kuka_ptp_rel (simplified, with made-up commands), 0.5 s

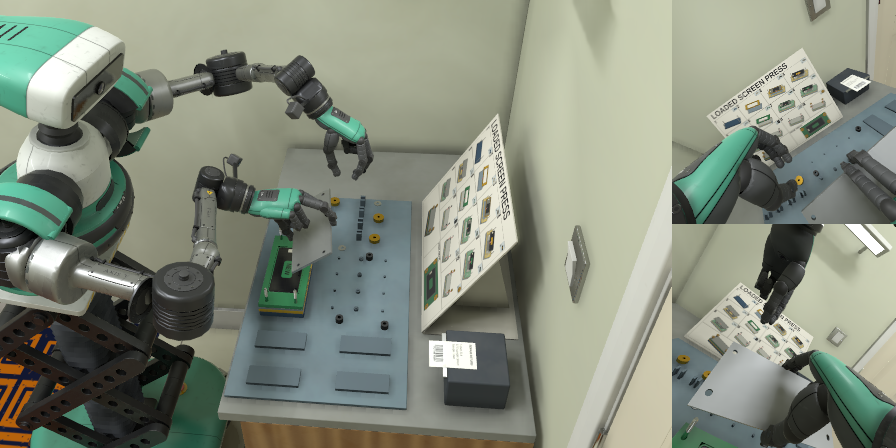R joints 93 16 -97 119 12 -99 101, 501 71 160, 53 4 -85, 85 -2 53, 88, tips 15 -3 125, 24 98 126, 6 101 125, -10 43 56, -22 41 51. L joints 85 51 -57 109 63 -85 51, 568 160 239, 0 -12 -99, -100 4 0, 23, tips 15 -28 124, 23 -66 125, 6 -66 125, -10 -40 66, -22 -39 60. Torso joints 220. Base. Camera 680 -966 1080, -9 75 -66, 99 10 -2

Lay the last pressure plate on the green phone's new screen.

R: PTP_REL {A1 -6.61, A2 -2.03, A3 11.22, A4 -6.53, A5 25.77, A6 -4.60, A7 -3.51}
R: GRIP(73.0)
L: PTP_REL {A1 -14.09, A2 16.89, A3 0.50, A4 5.15, A5 11.13, A6 19.85, A7 -29.75}
L: GRIP(23.2)
